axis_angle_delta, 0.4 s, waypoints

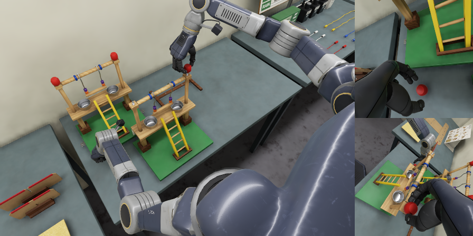R 587 -98 384, 1 -24 -97, -2 97 -24, 23, tips 15 26 125, 24 64 125, 6 64 125, -10 43 56, -22 42 51. L 600 306 59, -20 -12 -97, -83 -50 24, 45, tips 15 -17 125, 24 -77 126, 7 -76 125, -10 -40 66, -22 -39 60. Base. Camera 75 316 951, 48 -34 -81, -59 -81 -1

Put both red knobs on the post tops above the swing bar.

right position: 0.0 0.0 0.0; rotation: -0.75 0.66 0.05 0.1; gripper: 0.8; thumb: 0.1 1.2 -0.3; index: -0.1 -0.5 -0.1; middle: 0.0 -0.7 -0.2; ring: 0.0 -0.1 0.0; little: 0.0 0.0 0.0
left position: 0.0 0.1 -3.4; rotation: 0.19 -0.78 0.60 0.1; gripper: 3.2; thumb: 0.0 -0.6 0.0; index: 0.0 0.8 0.0; middle: 0.0 0.5 0.0; ring: 0.0 0.0 0.0; little: 0.0 0.0 -0.1
base: 0.0 0.0 0.0
